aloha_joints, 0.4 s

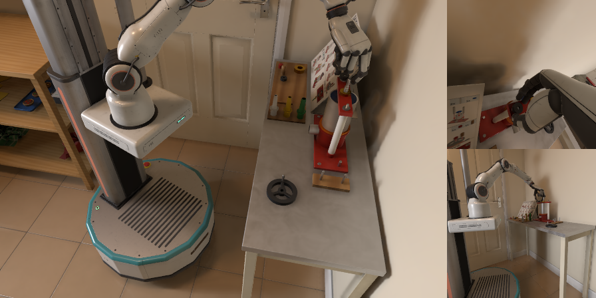R joints -48 41 59 -61 83 56, 642 470 994, 0 0 -100, 93 -38 0, 38, tips 21 37 176, 33 96 178, 9 97 178, -14 57 94, -31 56 84. Torso joints 458. Base. Camera 840 -543 1594, -40 57 -71, 82 57 -1
[-0.838, 0.713, 1.034, -1.064, 1.453, 0.978, 0.28, 0.021, 0.037, 0.176, 0.033, 0.096, 0.178, 0.009, 0.097, 0.178, -0.014, 0.057, 0.094, -0.031, 0.056, 0.084, 0.458, 0.000, 0.000, 0.000]

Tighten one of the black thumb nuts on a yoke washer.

[-0.778, 0.571, 1.258, -0.825, 1.033, 0.721, 0.28, 0.022, 0.037, 0.176, 0.033, 0.095, 0.178, 0.009, 0.096, 0.178, -0.014, 0.057, 0.094, -0.030, 0.056, 0.084, 0.457, 0.000, 0.000, 0.000]
